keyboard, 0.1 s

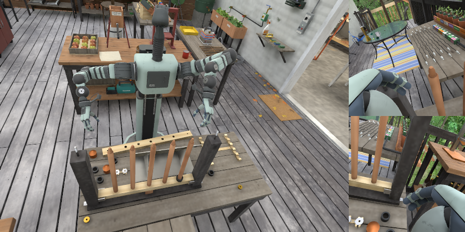R -347 858 766, 48 87 -8, -17 0 -99, 65, tips 13 0 104, 20 78 105, 5 78 105, -8 34 55. L 222 650 686, -42 88 -22, -50 -2 87, 61, tips 13 -2 104, 20 -76 106, 5 -76 105, -8 -34 55. Base. Camera 1814, 10 68 73, 99 -15 0

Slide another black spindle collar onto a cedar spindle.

L> d15 f20 w7
